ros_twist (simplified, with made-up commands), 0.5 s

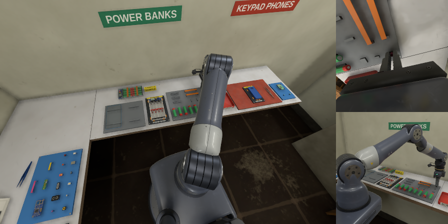R 599 -332 810, 0 0 -100, 99 -11 0, 9. Base. Camera 9 130 1526, 53 -17 -83, -31 -95 0

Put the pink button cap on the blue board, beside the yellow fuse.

twist: {linear: {x: 0.000, y: 0.021, z: 0.037}, angular: {x: 0.00, y: 0.00, z: 0.00}}
gripper: {position: 0.000}
cmd_vel: {linear: {x: 0.000, y: 0.000}, angular: {z: 0.000}}
